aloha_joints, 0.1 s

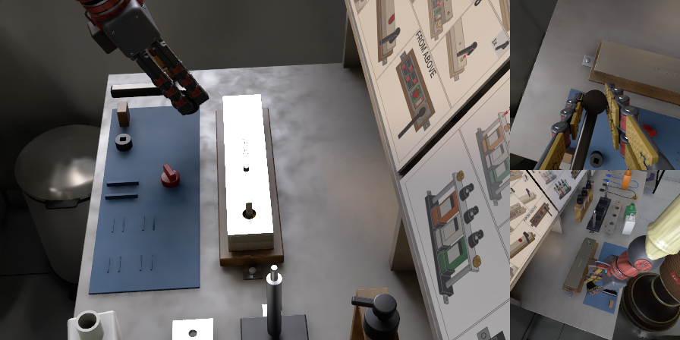R joints 2 28 17 118 40 -10 154, 603 -52 80, 41 -12 -90, -29 -96 0, 31. Torso joints 259. Camera 219 -725 707, 42 56 -72, 79 -62 -2
[0.042, 0.485, 0.293, 2.059, 0.690, -0.166, 2.687, 0.23, 0.259]

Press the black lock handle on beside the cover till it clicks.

[0.148, 0.403, 0.331, 2.061, 0.604, -0.110, 2.674, 0.17, 0.259]
